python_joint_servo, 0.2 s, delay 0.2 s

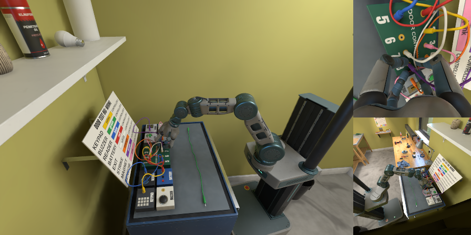R joints -36 63 29 77 -3 48 42, 697 -139 1033, 40 -16 -90, 35 -89 31, 31, tips 0 -25 158, 25 0 157, 0 24 157, -25 0 157. Torso joints 595. Base. Camera 771 561 1676, -19 -81 -55, -97 23 -1
arm.servo_j([-0.636, 1.103, 0.513, 1.352, -0.057, 0.831, 0.732])
arm.gripper.move(0.031)
arm.move_thumb(0.000, -0.025, 0.158)
arm.move_index(0.025, 0.000, 0.157)
arm.move_middle(0.000, 0.024, 0.157)
arm.move_ring(-0.025, 0.000, 0.157)
torso.move(0.595)
base.move(0.000, 0.000, 0.000)

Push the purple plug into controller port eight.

arm.servo_j([-0.637, 1.105, 0.513, 1.355, -0.059, 0.827, 0.732])
arm.gripper.move(0.019)
arm.move_thumb(0.000, -0.018, 0.158)
arm.move_index(0.021, 0.000, 0.157)
arm.move_middle(0.000, 0.020, 0.157)
arm.move_ring(-0.020, 0.000, 0.157)
